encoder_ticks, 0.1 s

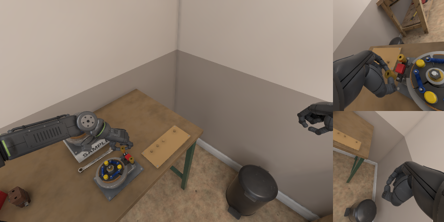R joints 123 101 -110 115 91 -66 -3, 421 -428 291, 0 0 -100, 95 31 0, 0, tips 15 32 90, 16 47 92, 5 37 62, -8 34 55, -18 33 50. L joints 71 51 -92 92 108 -47 -55, 501 164 88, 0 0 -100, -14 99 0, 7, tips 14 -25 90, 15 -51 92, 5 -38 53, -9 -35 47, -18 -35 43. Torso joints 766. Base. Camera 136 -3 642, 73 -2 -68, -3 -100 0
3444,3196,796,3361,3088,1292,2014,0,15,32,90,16,47,92,5,37,62,-8,34,55,-18,33,50,2852,2627,1002,3090,3276,1509,1420,7,14,-25,90,15,-51,92,5,-38,53,-9,-35,47,-18,-35,43,766,0,0,2048

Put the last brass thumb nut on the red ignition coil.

3444,3197,797,3362,3088,1292,2014,0,14,32,91,16,47,92,5,37,62,-8,34,55,-18,33,50,2850,2626,1001,3088,3274,1510,1419,0,14,-28,89,16,-46,89,5,-38,53,-9,-36,47,-18,-35,43,766,0,0,2048
